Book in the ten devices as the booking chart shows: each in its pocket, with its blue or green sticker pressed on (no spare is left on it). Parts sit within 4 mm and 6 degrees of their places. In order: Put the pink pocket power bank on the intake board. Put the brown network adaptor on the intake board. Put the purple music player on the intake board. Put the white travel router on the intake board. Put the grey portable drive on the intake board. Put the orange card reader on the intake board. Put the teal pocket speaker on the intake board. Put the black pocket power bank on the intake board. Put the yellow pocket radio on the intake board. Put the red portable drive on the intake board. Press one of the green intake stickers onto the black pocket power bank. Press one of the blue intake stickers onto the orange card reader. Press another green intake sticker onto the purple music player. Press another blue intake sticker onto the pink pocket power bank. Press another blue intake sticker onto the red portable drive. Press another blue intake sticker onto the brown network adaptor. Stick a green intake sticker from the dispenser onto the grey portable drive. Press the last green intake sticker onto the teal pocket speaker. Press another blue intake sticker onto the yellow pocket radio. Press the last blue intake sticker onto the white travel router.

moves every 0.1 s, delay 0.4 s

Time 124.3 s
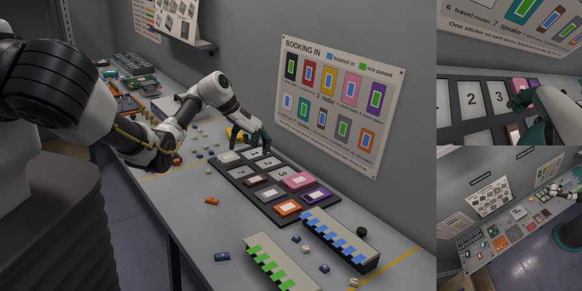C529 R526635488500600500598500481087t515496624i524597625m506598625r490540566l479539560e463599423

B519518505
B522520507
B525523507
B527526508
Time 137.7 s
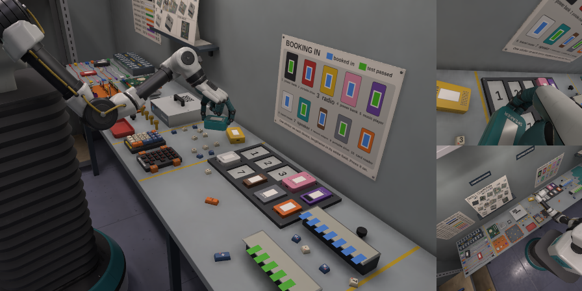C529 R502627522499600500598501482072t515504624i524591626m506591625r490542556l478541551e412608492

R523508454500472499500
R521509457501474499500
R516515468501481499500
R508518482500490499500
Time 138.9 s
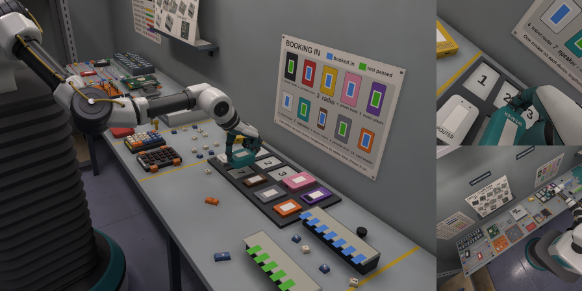C529 R521640488500600500585500552072t515504624i524591626m506591625r490542556l478541551e423589454

R497507502493501490500
R497510502496500493500
R498510501498500496500
R499508500
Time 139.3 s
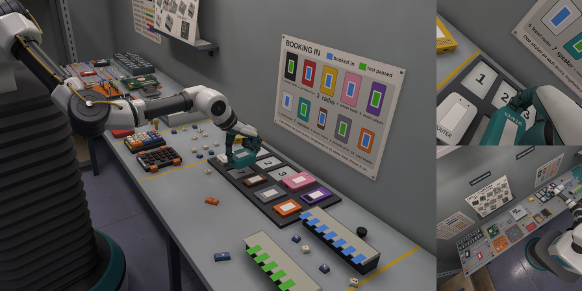C529 R521641487507600495585496552072t513504624i524590626m506591625r490543556l478542551e421590452

R499506500
R499504501
R498502501t504535495
R497500501
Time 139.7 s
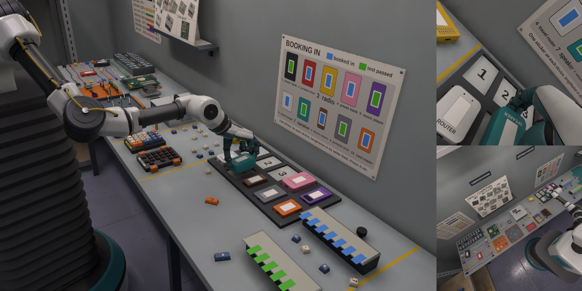C529 R521645487515598490585492552072t513504624i524590626m506591625r490543556l478542551e417595452

R495499501
R495498501499500502500
R497498502498500503500
R499499502498500505500
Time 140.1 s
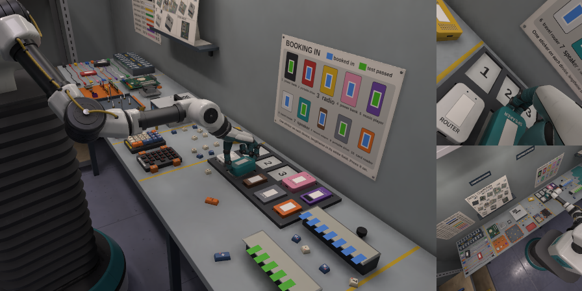C529 R521647488515598490585492552072t514504624i524590626m506591625r490543556l478542551e417596454

R500500501499501505500
R501500500502501506500
R501500498506500506500
R502500497508500505500
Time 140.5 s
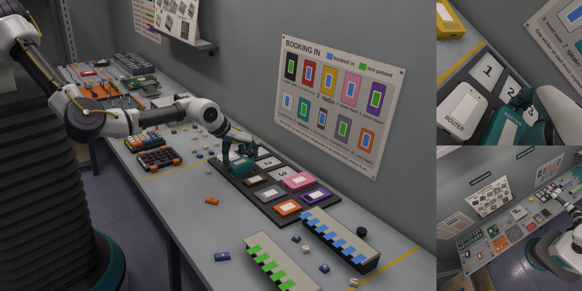C529 R519648488513599489585495552072t515504624i524590626m506591625r490543556l478542551e417596454

R502500496507500504500
R501499498505500503500
hold
hold
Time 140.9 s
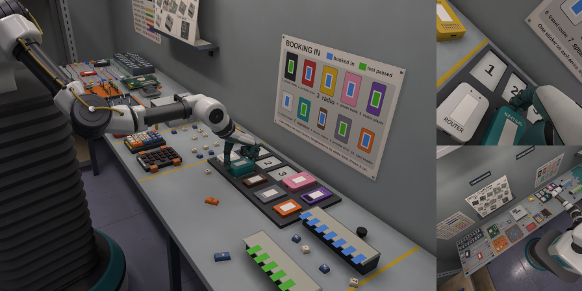C529 R520649488504600493586500551072t515504624i524591626m506591625r490543556l478542551e420595458

hold
Rt501518499i499491500m500491499
Rt499500500i500499500m500499500
Rt500498500i500502500m500502500
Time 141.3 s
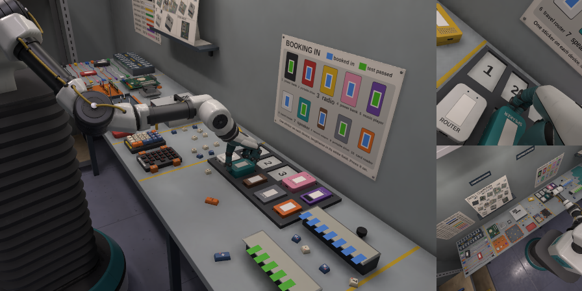C529 R521649487500600499586500551072t515504624i524591626m506591625r490543556l478542551e422593458

R498498500t500496500i500504500m500504500
Rt500490500i500511500m500511500r500499502l500499501
Ri500508500m500509500r500500504l501497503
Rt500496500i500503500m500504500r500499504l500498505
Rr500497504
R499490501t500502500r500497504l500500502
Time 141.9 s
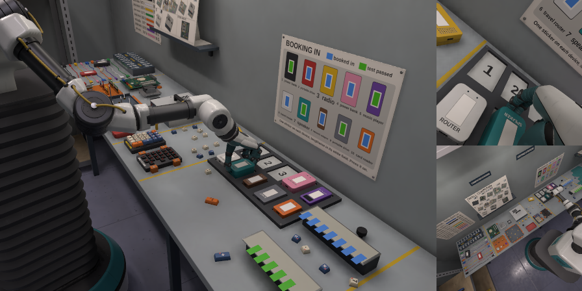C529 R521649487501600499586500551078t515500624i524593626m506593625r490543556l478542551e422593458

R499477501500499500500t500501500r500499505l501500502
R496466507501498500500
R491463518501496500500r500500502l500500502
R486470532501495500500r500500501l500500502
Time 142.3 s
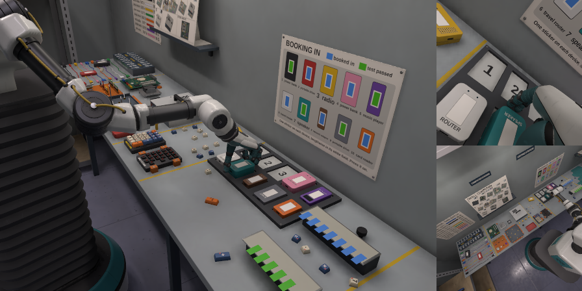C529 R521649487501600499586500551093t515493624i524600626m507600625r490541561l478539555e422593458

R483482545500493500500
R481493552500492501500l500500502
R481498555500491501500
R481499554500492500500
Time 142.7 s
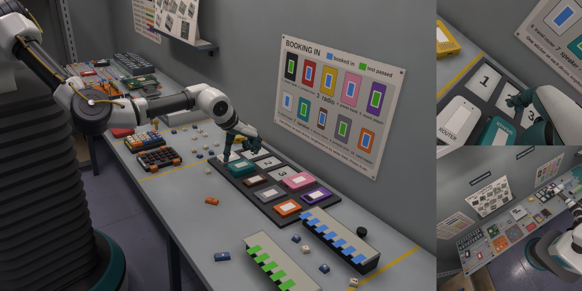C529 R520639490501600500584500554091t515494624i524600626m507600625r490540565l479539557e422590453

R480499554500492500500
R480498553500491500500
R480498554500491500500
R480498553500492500500
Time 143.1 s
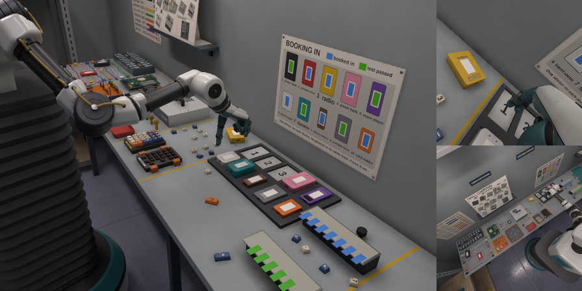C529 R513635509500600500578500562091t515494624i524600626m507600625r490540566l478539560e421595461

R480498554500492500500
R480498554501491500500
R480498553501491500500
R480499553500492500500
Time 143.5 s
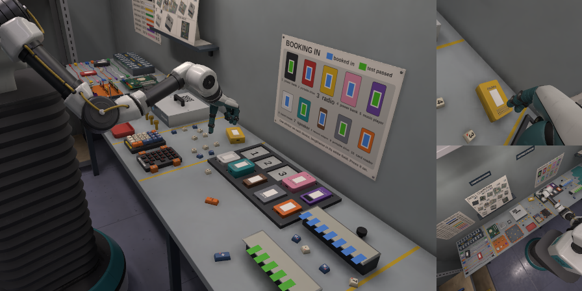C529 R505635530500600500570500571091t515494624i524600626m507600625r490540566l478539560e419603477

R480498553500492500500
R480498554500492500500
R480498553500491500500
R481498549500492499500
